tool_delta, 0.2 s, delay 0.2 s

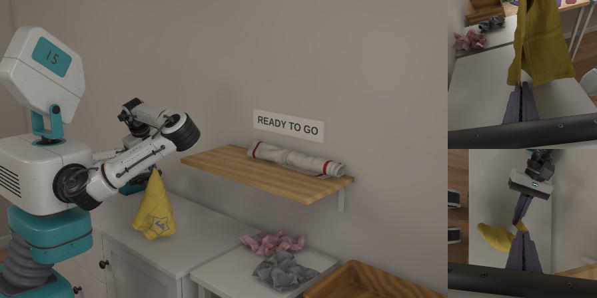R -260 534 1570, 11 89 43, 75 -36 56, 2. L -252 704 1628, 47 62 -63, -81 1 -58, 2. Base. Camera 839, 0 29 96, 100 1 0

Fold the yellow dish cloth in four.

R511498490502500467498 L498511463506491498498 B500500500
